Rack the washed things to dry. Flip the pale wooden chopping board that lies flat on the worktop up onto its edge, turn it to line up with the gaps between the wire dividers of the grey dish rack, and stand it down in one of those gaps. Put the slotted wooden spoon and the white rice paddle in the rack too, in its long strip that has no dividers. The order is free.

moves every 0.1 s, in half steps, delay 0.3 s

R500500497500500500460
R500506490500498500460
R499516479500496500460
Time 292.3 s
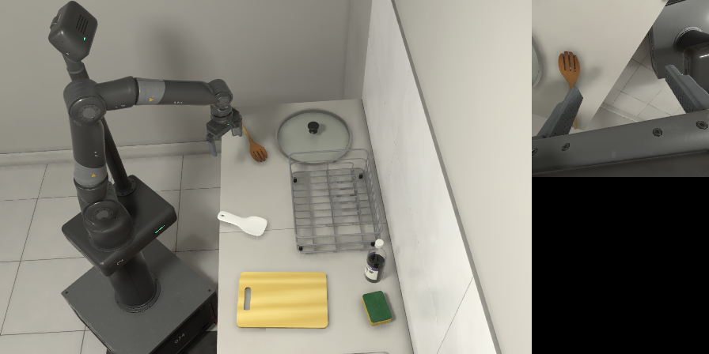C551 R446859571500600500432500427110e359767532

R498532458500490500460
R496548438500484500465
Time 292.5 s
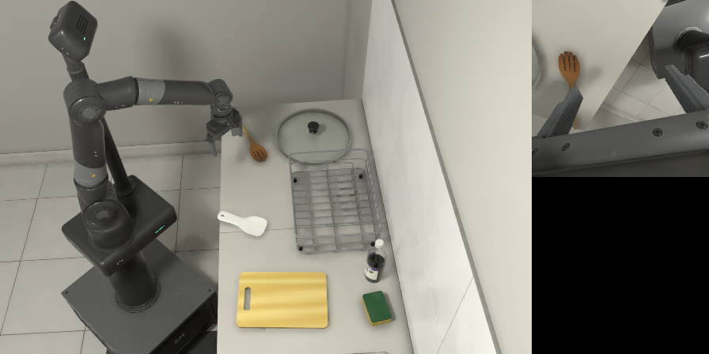C551 R446860571500600500432500426106e359767532

R496562422500480500500
R496570412500478500500
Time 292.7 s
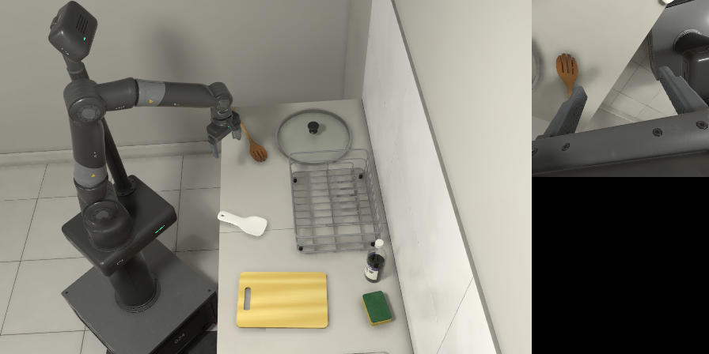C551 R446863567500600500435500424088e359767531

R495574407500476500500
R495574407500476500500
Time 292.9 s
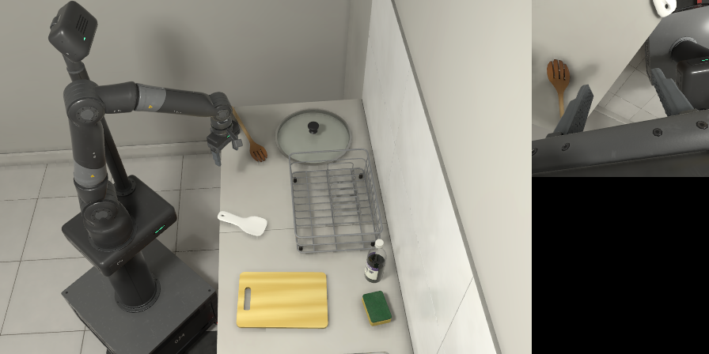C551 R446867561500600500439500421074e359767531

R496572409500478500500
R495566417500478500500
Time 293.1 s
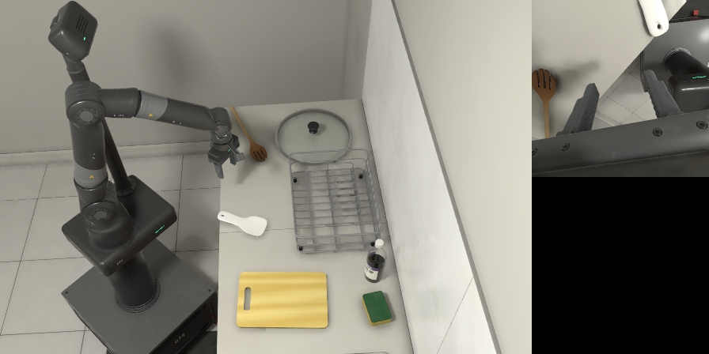C551 R445877550500600500448500415062e361767529

R497552433500482500500
R499536453500488500500
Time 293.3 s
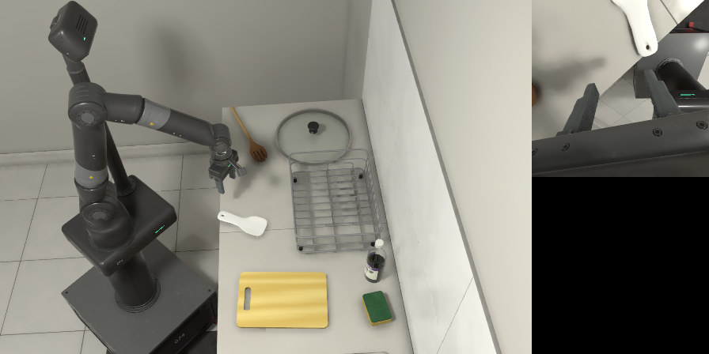C551 R445885540500600500455500411062e364767528

R498520473
hold
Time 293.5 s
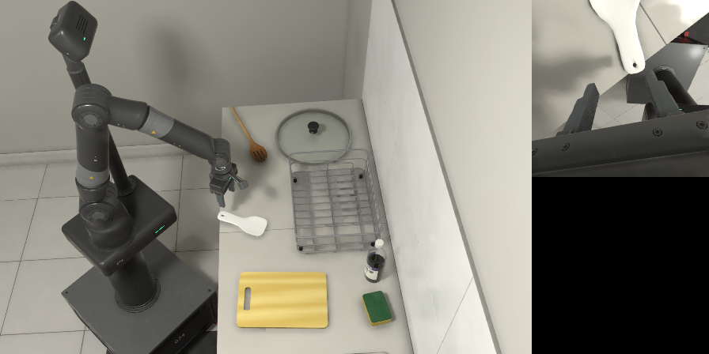C551 R444890534500600500461500408062e365768527

hold
R501502498
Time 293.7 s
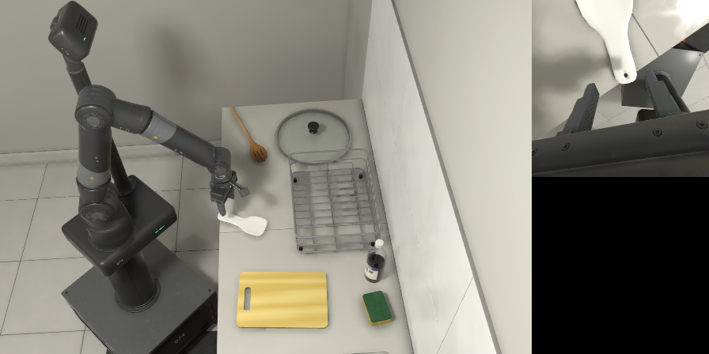C551 R444893530499600500464500407062e368768526

R501512498
R501526498
R500546497
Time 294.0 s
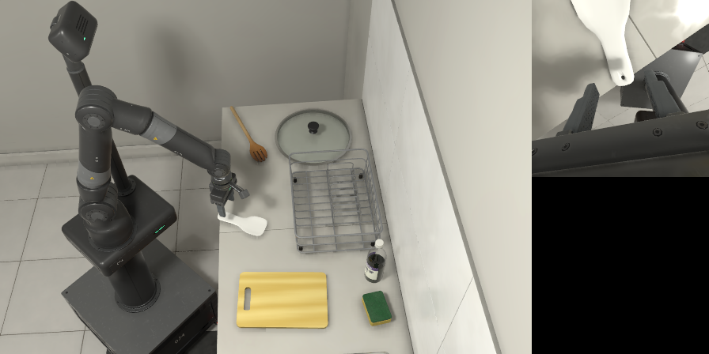C551 R444893530500600500464500407062e368768526

R501562496
R503564497
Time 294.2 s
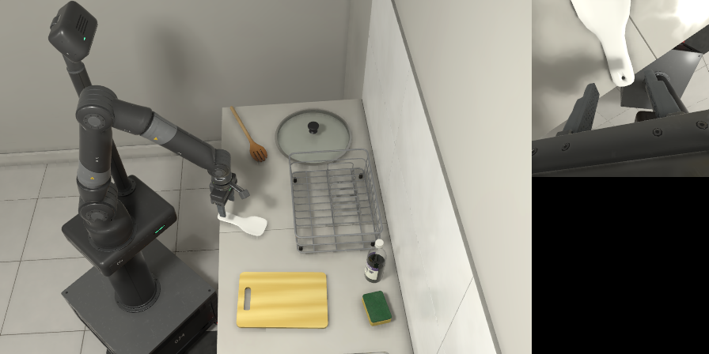C551 R444895530500600500464500407062e370769527

R501556498501502498500
R500538497
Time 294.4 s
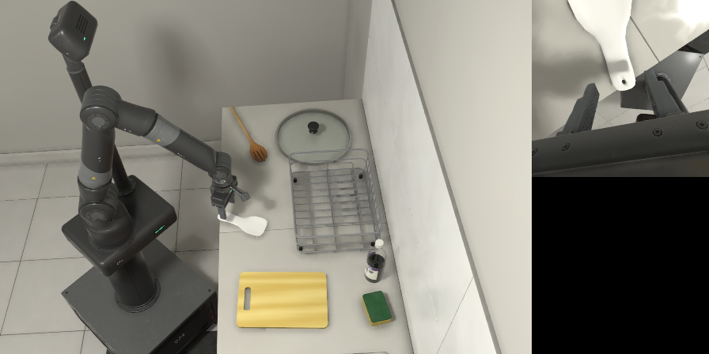C551 R444898530500600500464500407062e372770527

R500520497
R500508497
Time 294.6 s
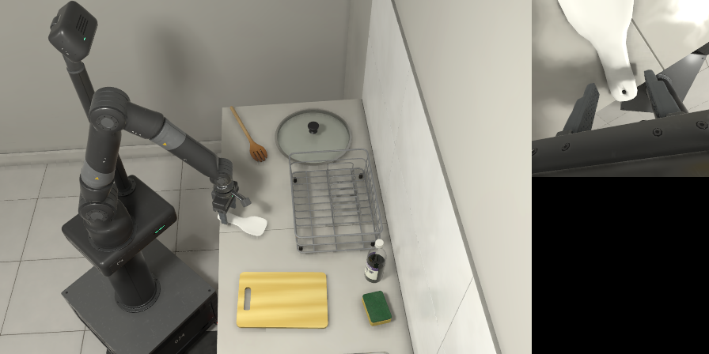C551 R445907530499600500464500407062e380772528

hold
hold
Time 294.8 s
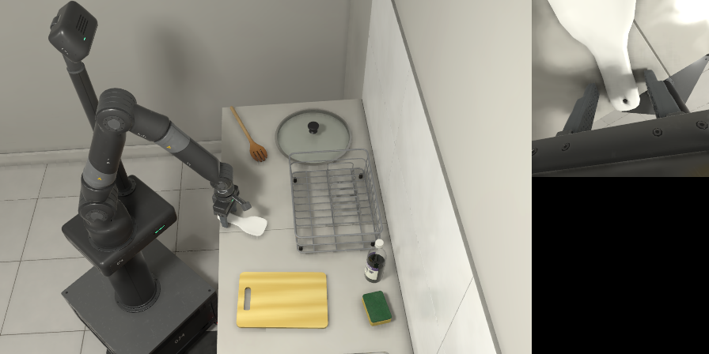C551 R444910530500600500463500407062e381773528

hold
hold
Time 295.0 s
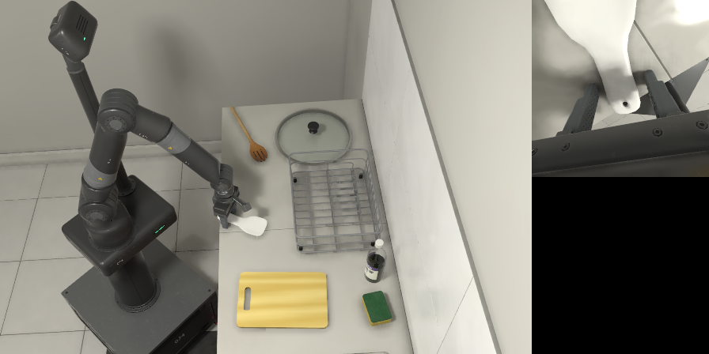C551 R444911530500600500463500407062e382773528

hold
R501502496
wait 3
R500500497500500500460
R500500497500500500460
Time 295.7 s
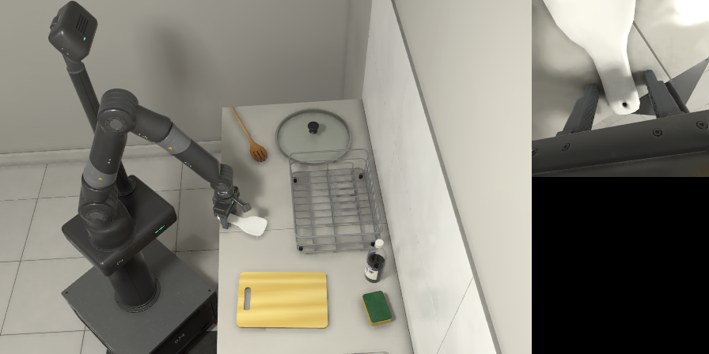C551 R444911529500600500463500407062e382773528

R500502497500500500460
hold
R500500497500500500460
R500502497500500500460
R501502498500500500490
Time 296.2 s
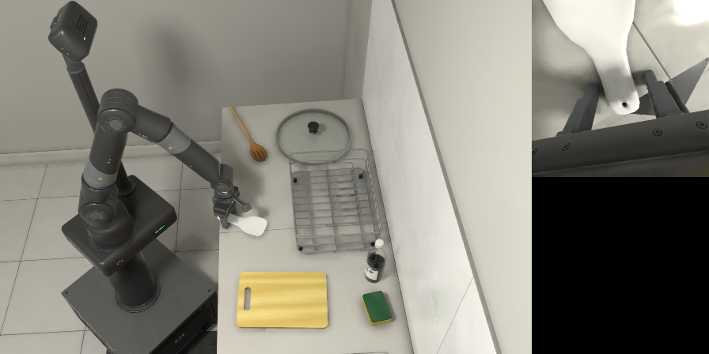C551 R444911529500600500463500407053e382773528

R501502498500500500490
R500500497500500500490
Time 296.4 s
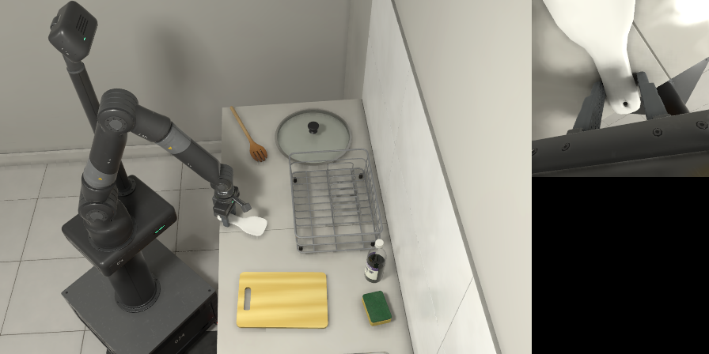C551 R444911529500600500463500407041e381773528

R500492497
R503480500
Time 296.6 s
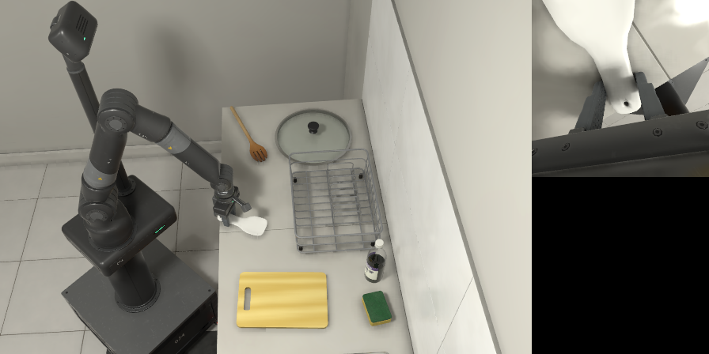C551 R445911529500600500463500407041e381773528

R512460504500506500500
R521444509500512500500
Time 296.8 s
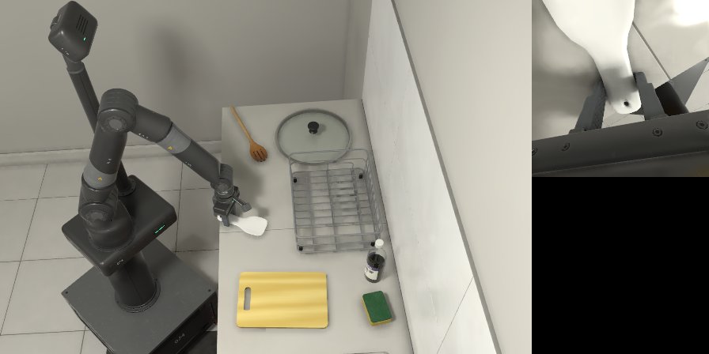C551 R444910529500600500463500407041e381773528

R533426513502520501500
R545416518502526501500
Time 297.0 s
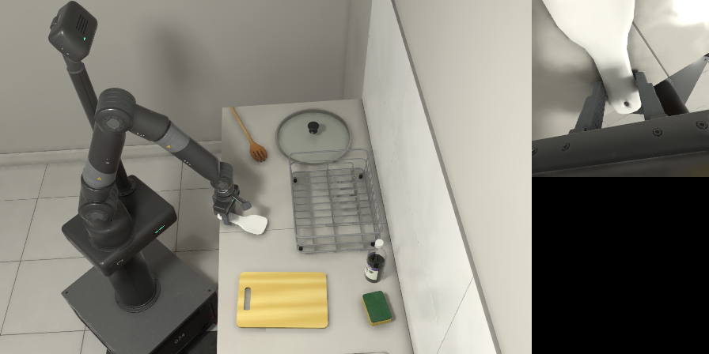C551 R446906530500600500461500408041e379772528

R555410521500530500500
R561410526500534500500
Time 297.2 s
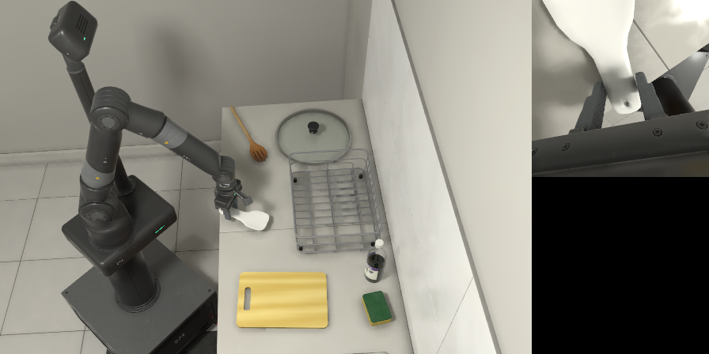C551 R448901531500600500457500410041e377771528

R567420528500536500500
R573432530500536500500
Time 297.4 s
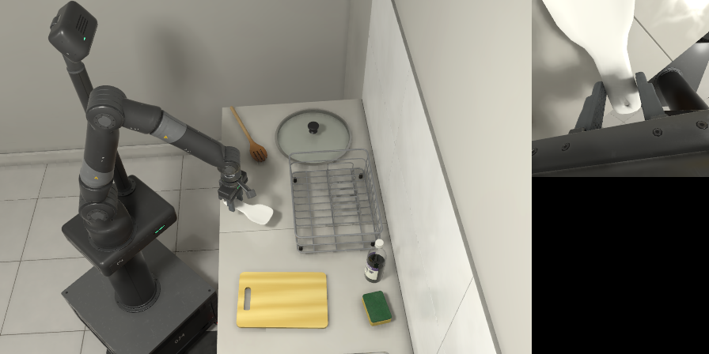C551 R455889534500600500445500416041e374770529

R582450535501536498500e549520529
R590464538501536498500
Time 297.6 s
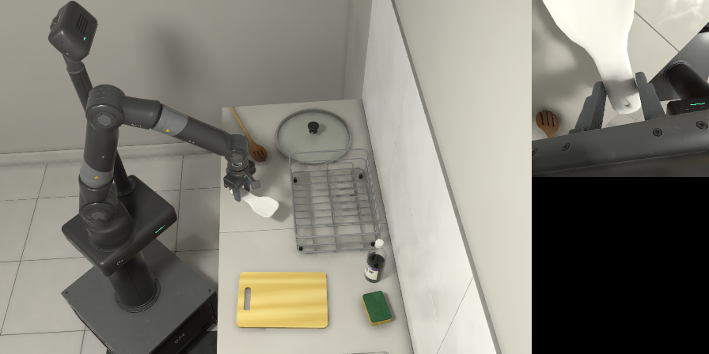C551 R460882536500600500437500422041e374770529

R597482542500536500500
R603494541500538500500
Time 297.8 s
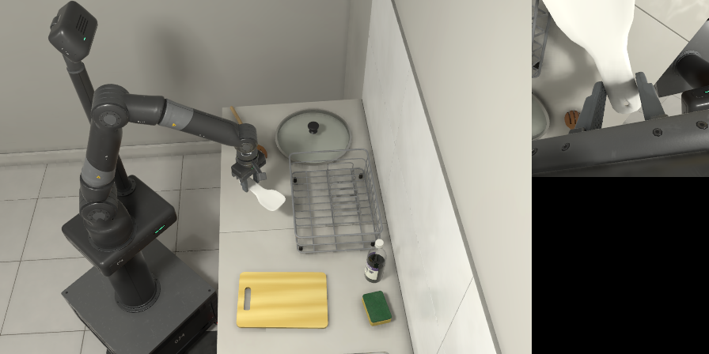C551 R470874541500600500425500434041e379772532

R605502545500536497500
R605506545500536497500
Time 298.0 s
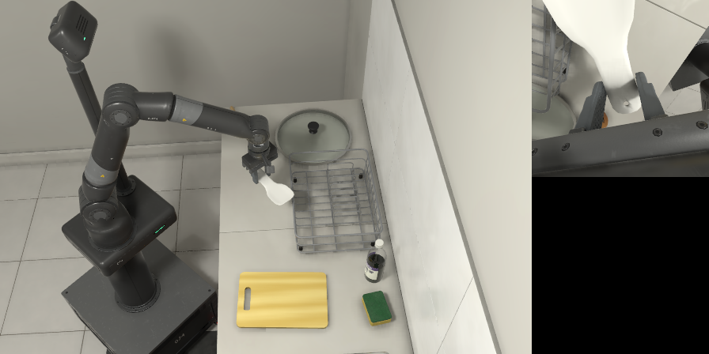C551 R481871546499600500417499445041e387776536

R602510546501536498500
R597512542501534498500
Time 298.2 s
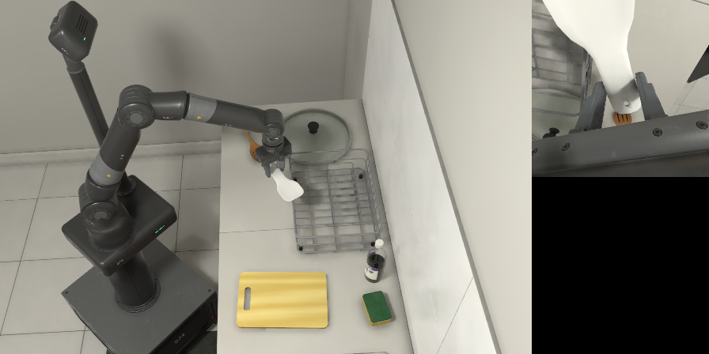C551 R489871549499600500411499454041e392779538

R584510536500528497500
R567510528500522497500
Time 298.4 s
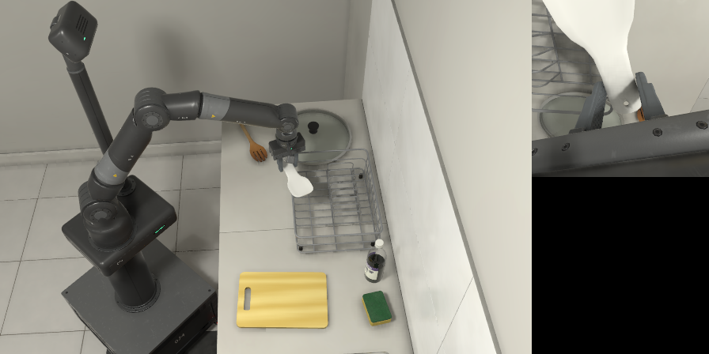C551 R503872556499600500405499469041e406790543

R546508519501516498500
R528504510500510500500
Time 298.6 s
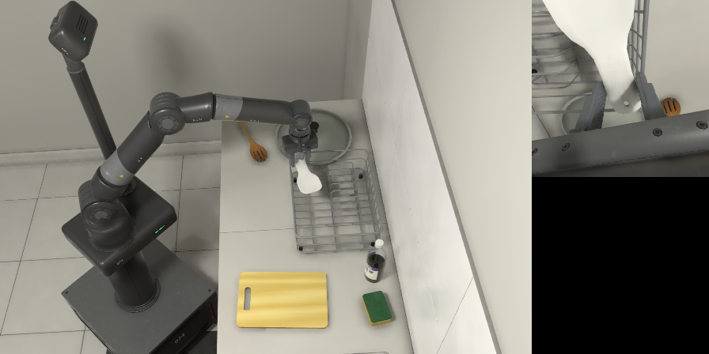C551 R512873560500600500402500480041e414798546

R513502503
R504502498500502500500
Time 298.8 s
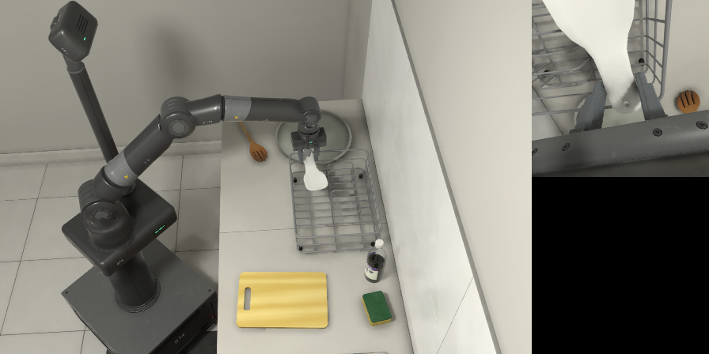C551 R517874562500600500401500485041e416801547

hold
R500500497
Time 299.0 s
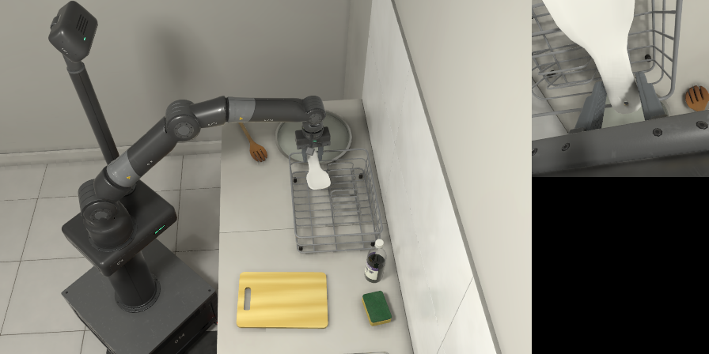C551 R519874563500600500401500488041e419805548

R500502497
R500514497
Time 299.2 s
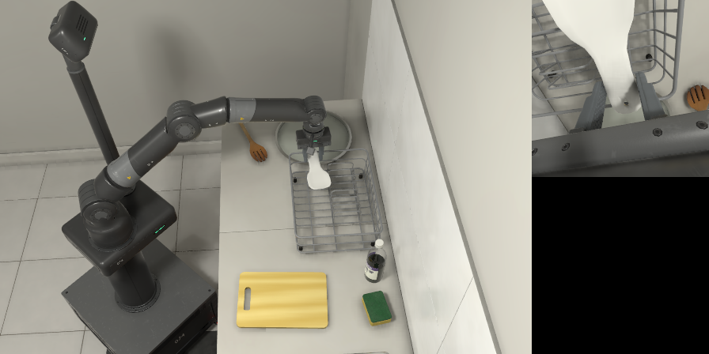C551 R520874563500600500401500489041e420805548

R503530497500502500500
R503556497500504500500
R504580495501504498500
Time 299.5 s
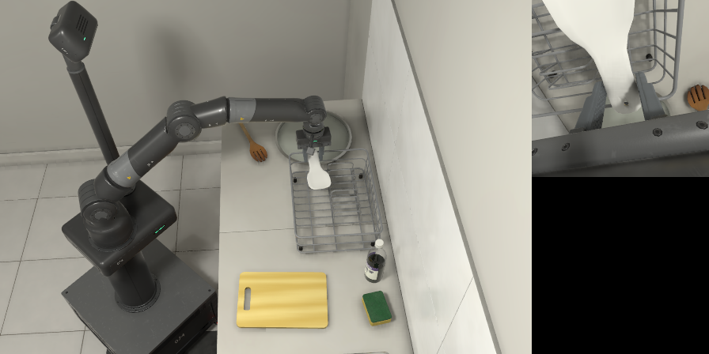C551 R520874563500600500401500489041e420806548

R501594496
R501592496
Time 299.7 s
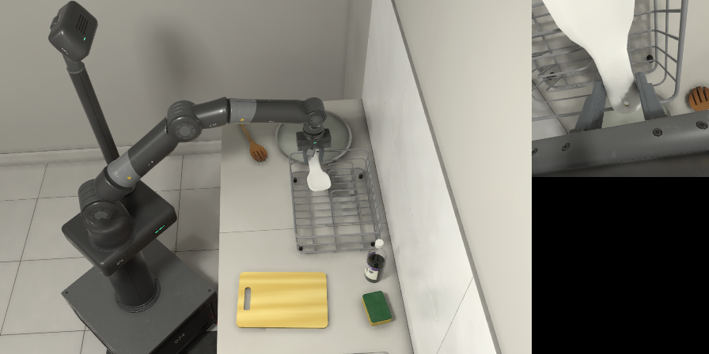C551 R520877563500600500401500489041e420806548

R500578497500500500500
R500560497
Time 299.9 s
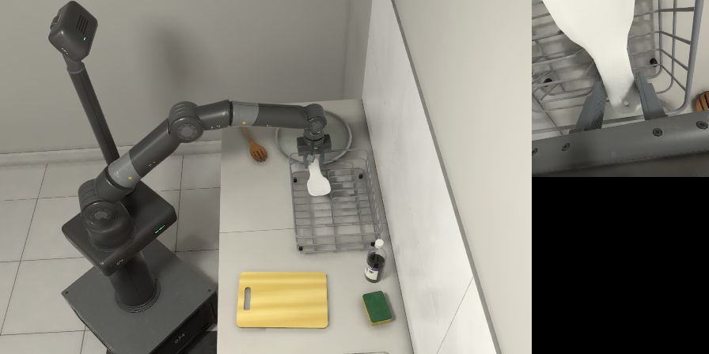C551 R520888563500600500400500491041e422809549

R500538497
R501522498
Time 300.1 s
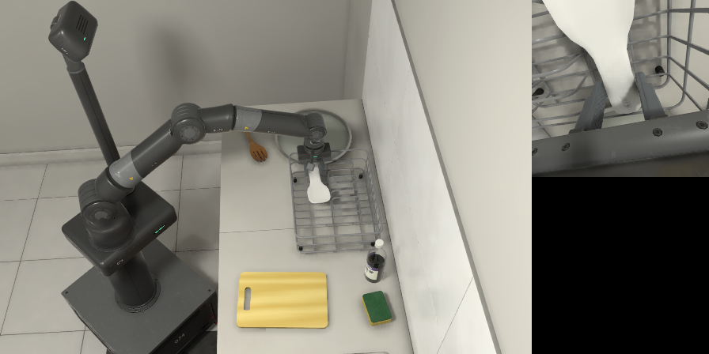C551 R520895563500600500400500491041e423810549

R500508500
hold
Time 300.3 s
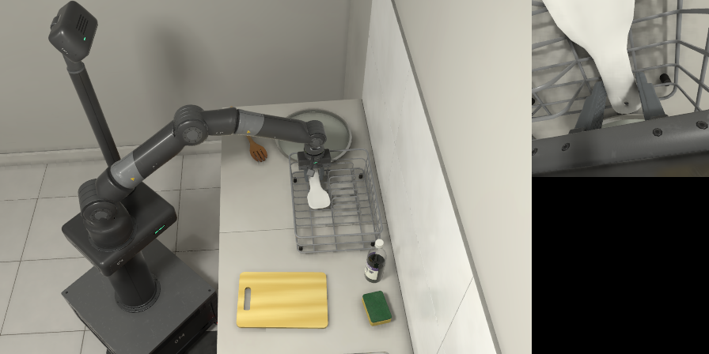C551 R520903563500600500400500491041e425813550

hold
hold
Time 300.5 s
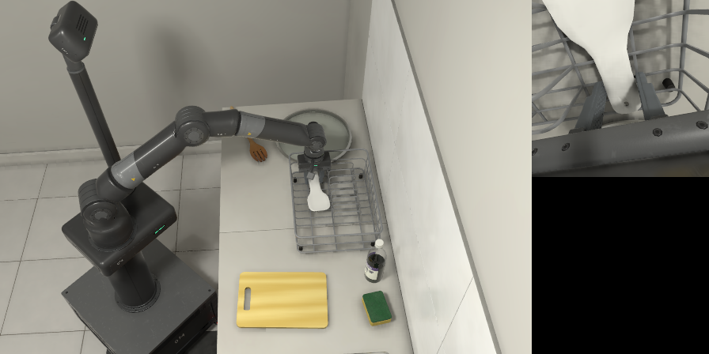C551 R520905563500600500400500491041e425813550

R500500497500500500510
R500500497500500500508
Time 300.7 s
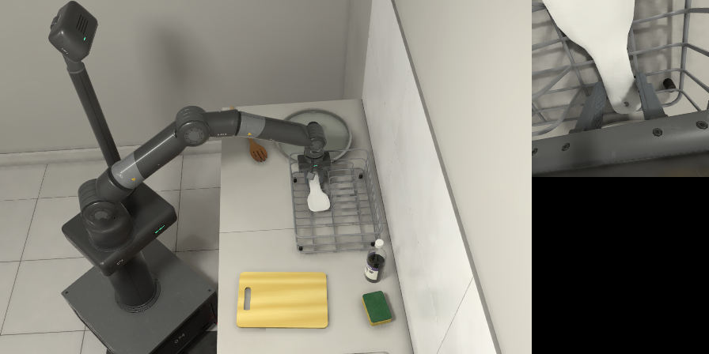C551 R520905563500600500400500491041e425813550

hold
hold
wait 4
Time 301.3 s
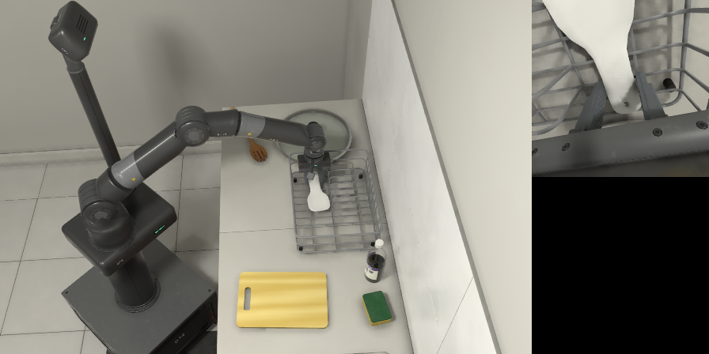C551 R520905563500600500400500491042e425813550

hold
hold
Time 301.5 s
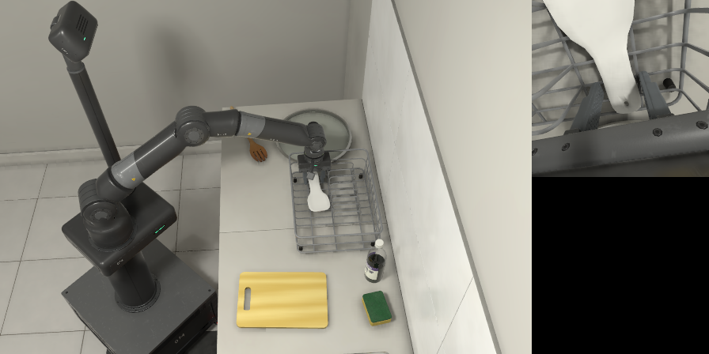C551 R520905563500600500400500491049e425813550

R500490497
R500476497
R500454497
R497438497
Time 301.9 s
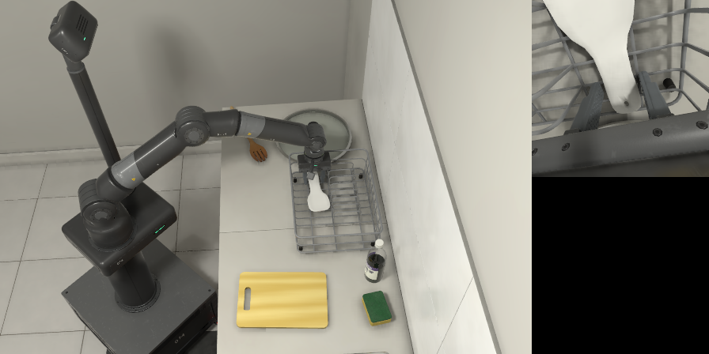C551 R520905563500600500400500491049e425813550

R494418501
R491406505
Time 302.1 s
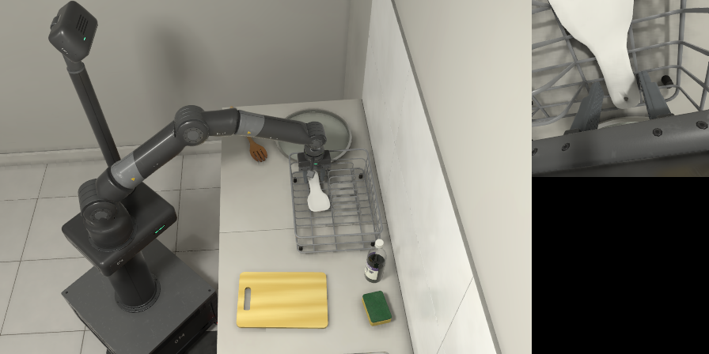C551 R520900563500600500400500491049e424812550

R482408516500496500500
R469424529500494500500
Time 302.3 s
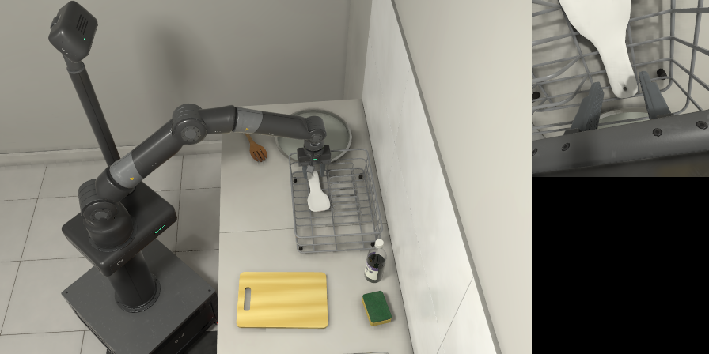C551 R520891563500600500400500491049e422809549

R452450547500492500500
R437474560502492501500
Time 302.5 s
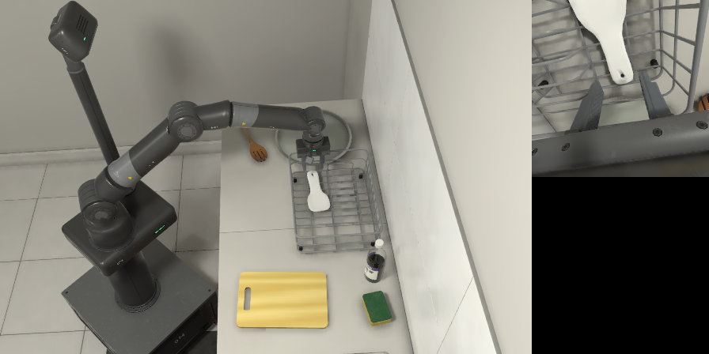C551 R518881565500600500400500490049e419805549

R429498569502490501500
R426514574500488500500
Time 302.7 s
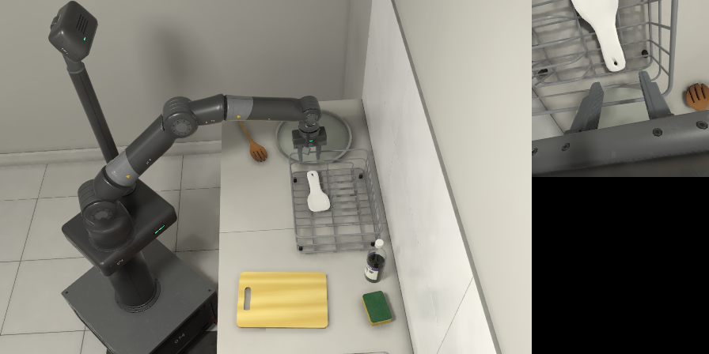C551 R514875570501600500401501487049e415801551

R423528577500488500500
R420532577500488500500
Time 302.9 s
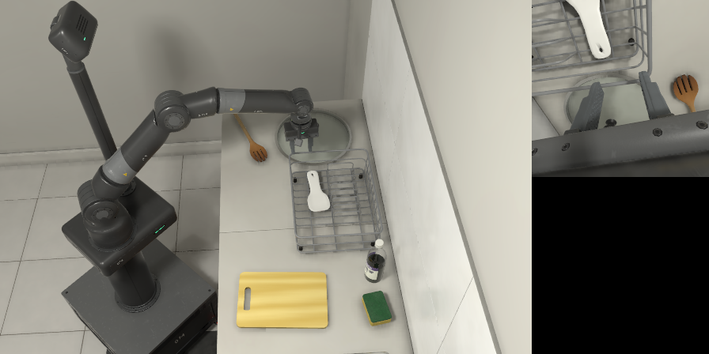C551 R506875577500600500401500484049e409796553

R423534577499488502500e461484536
R422534578500488500500e464490535
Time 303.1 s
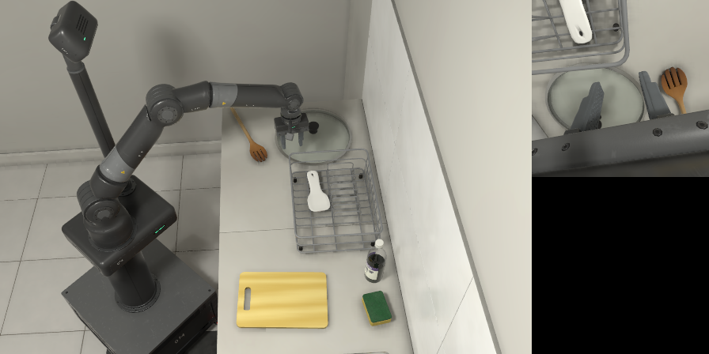C551 R500876584501600500402501480049e407794554

R423534577502488501500e467492532
R422534576502488501500
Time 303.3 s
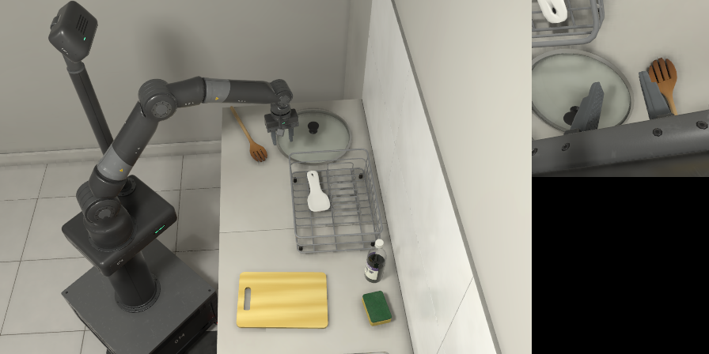C551 R491880592500600500403500476049e402791557

R424534575500488500500
R427530572500488500500
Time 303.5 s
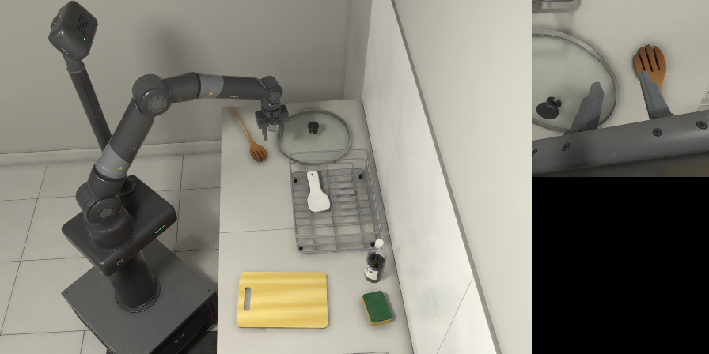C551 R483884601501600500404501472049e397789561

R437526562500490500500
R450522550502492501500
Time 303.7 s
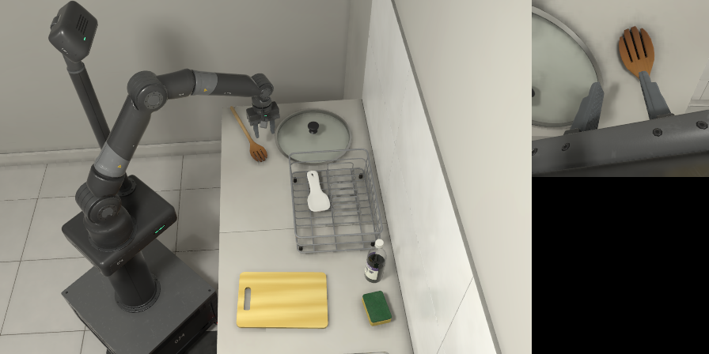C551 R475887609500600500405500467049e394788564

R464516535502494501500
R477510520500496500500
